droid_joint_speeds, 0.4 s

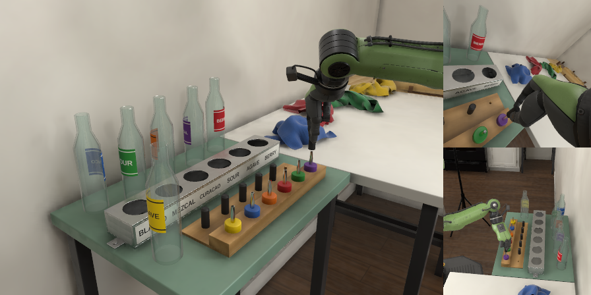R joints -11 38 113 -97 87, 365 -426 935, 0 0 -100, 21 -98 0, 2, tips 15 34 124, 16 59 125, 7 44 63, -10 42 56. Torso joints 844. Base. Camera 330 396 1237, 27 -88 -38, -96 -29 -1

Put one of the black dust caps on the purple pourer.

[-0.04, 0.00, -0.02, 0.12, -0.06, 1.00, 0.000, 0.000, 0.000, 0.000, 0.000, 0.000, 0.000, 0.000, 0.000, 0.000, 0.000, 0.000, 0.000, 0.000, 0.000, 0.000]
